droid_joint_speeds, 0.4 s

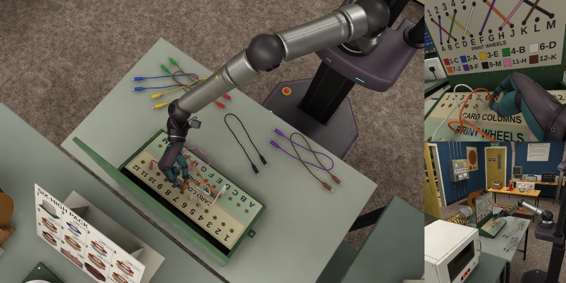R joints 28 82 -9 51 -73 -65 101, 750 -174 952, 35 75 -56, 92 -18 34, 1, tips 15 36 124, 16 58 126, 6 45 63, -10 43 56, -22 42 51. Torso joints 791. Base. Camera 910 75 2192, -25 -20 -95, -61 80 -1

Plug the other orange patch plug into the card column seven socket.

[0.01, 0.07, 0.00, -0.09, 0.00, 0.01, 0.02, 1.00, 0.000, 0.000, 0.000, 0.000, 0.000, 0.000, 0.000, 0.000, 0.000, 0.000, 0.000, 0.000, 0.000, 0.000, 0.000, 0.000, 0.000, 0.000, 0.000]
